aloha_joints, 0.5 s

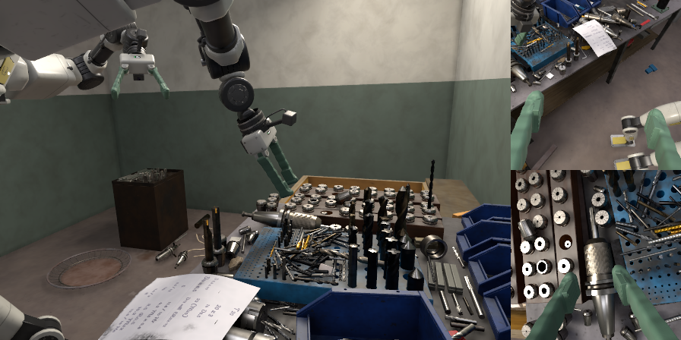R joints 141 31 -124 101 -61 -16 31, 691 -296 942, 45 -13 -88, -73 -62 -29, 42. L joints 118 46 -61 118 -65 33 -101, 457 74 1171, -18 -76 -63, -98 21 3, 124. Torso joints 410. Camera 210 -938 1169, 51 83 -23, 85 -53 -3
[2.067, 0.796, -1.061, 2.054, -1.135, 0.583, -1.769, 1.00, 2.453, 0.548, -2.162, 1.766, -1.064, -0.274, 0.534, 0.34, 0.410]

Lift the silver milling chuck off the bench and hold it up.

[2.068, 0.796, -1.060, 2.056, -1.134, 0.583, -1.767, 1.00, 2.320, 0.416, -2.166, 1.336, -1.064, 0.060, 0.281, 0.34, 0.410]
